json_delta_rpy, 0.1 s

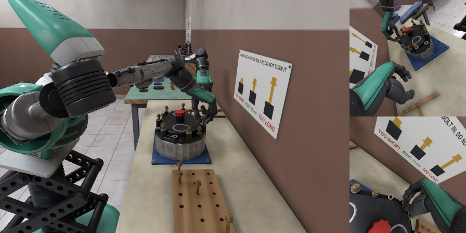R 618 -62 131, 5 -1 -100, 100 0 5, 7, tips 15 35 125, 24 57 125, 7 58 126, -10 40 66, -22 39 59. L 647 225 119, -1 2 -100, 0 100 2, 30, tips 15 -24 124, 24 -69 125, 6 -69 125, -10 -40 66, -21 -39 60. Base. Camera 485 -762 429, 4 92 -38, 100 -4 1

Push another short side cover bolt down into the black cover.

{"right": {"grip": 0.07}}
